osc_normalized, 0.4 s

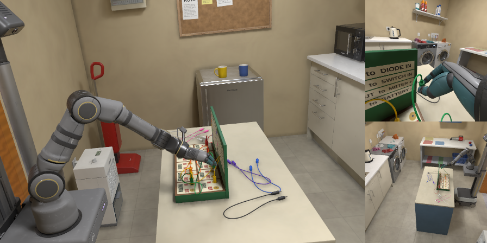R 596 184 166, 58 34 -74, 62 -77 13, 1, tips 12 29 104, 13 49 106, 6 37 52. Base. Camera 515 -844 756, -1 93 -37, 100 -2 -9

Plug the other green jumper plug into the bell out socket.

[0.027, 0.039, -0.273, 0.063, 0.038, -0.099, 1.00, -0.001, -0.025, 0.013, -0.004, 0.029, 0.012, 0.000, 0.000, 0.000, 0.000, 0.000, 0.000]
